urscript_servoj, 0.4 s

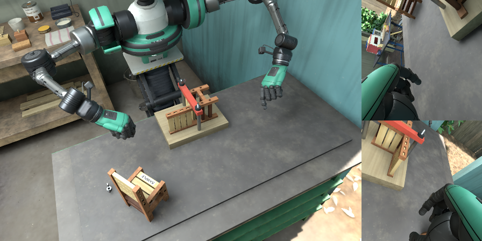R joints 97 70 -85 92 118 -69 -50, 513 -284 178, 1 0 -100, 36 93 1, 19, tips 15 23 124, 15 70 125, 6 44 74, -10 40 66, -22 40 59. L joints -53 120 47 88 135 -40 -78, 590 295 142, 36 10 -93, -27 96 0, 55, tips 15 0 125, 15 -94 126, 6 -44 74, -10 -41 66, -21 -39 59. Torso joints 250. Base. Camera 1121 -271 843, -64 21 -74, 40 91 -9
servoj([1.6945, 1.2164, -1.4827, 1.6083, 2.0577, -1.2112, -0.8773]) # right
rq_move(204) # right
set_thumb([0.015, 0.023, 0.124]) # right
set_index([0.015, 0.070, 0.125]) # right
set_middle([0.006, 0.044, 0.074]) # right
set_ring([-0.010, 0.040, 0.066]) # right
set_little([-0.022, 0.040, 0.059]) # right
servoj([-0.9219, 2.0931, 0.8233, 1.5359, 2.3486, -0.6993, -1.3585]) # left
rq_move(110) # left
set_thumb([0.015, 0.000, 0.125]) # left
set_index([0.015, -0.094, 0.126]) # left
set_middle([0.006, -0.044, 0.074]) # left
set_ring([-0.010, -0.041, 0.066]) # left
set_little([-0.021, -0.039, 0.059]) # left
set_torso([0.250])
set_base([0.000, 0.000, 0.0000])

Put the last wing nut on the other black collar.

servoj([1.5468, 1.1252, -1.4764, 1.2368, 2.1004, -1.1942, -1.1521]) # right
set_thumb([0.016, 0.022, 0.124]) # right
set_index([0.014, 0.070, 0.125]) # right
set_middle([0.006, 0.044, 0.073]) # right
set_ring([-0.010, 0.041, 0.066]) # right
set_little([-0.021, 0.040, 0.059]) # right
rq_move(109) # left
set_ring([-0.010, -0.041, 0.065]) # left
set_base([0.000, 0.000, 0.0002])
